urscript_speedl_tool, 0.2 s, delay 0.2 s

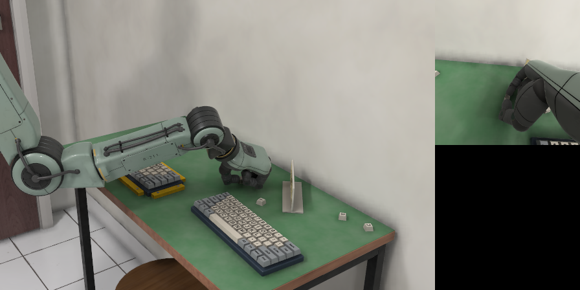R 66 642 1225, -12 91 41, 96 0 27, 3, tips 22 39 128, 24 69 130, 8 53 79, -13 49 71. Base. Camera 650, 0 41 91, 100 -1 0

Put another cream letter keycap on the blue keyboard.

speedl(in_tool([0.007, -0.002, -0.017, 0.00, -0.66, 0.01]), a=5)
rq_move(255)
set_thumb([0.000, 0.000, 0.000])
set_index([0.000, 0.000, 0.000])
set_middle([0.000, 0.000, 0.000])
set_ring([0.000, 0.000, 0.000])
set_base([0.000, 0.000, 0.00])
